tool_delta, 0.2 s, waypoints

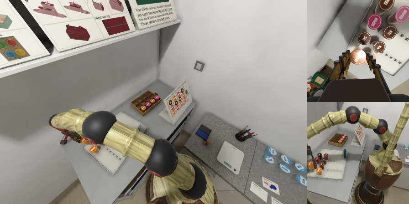R -527 782 299, -1 100 0, 100 1 2, 52. Base. Camera 1751, 1 75 66, 100 -1 0

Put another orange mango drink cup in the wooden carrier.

R525525457499500500491 B500500500
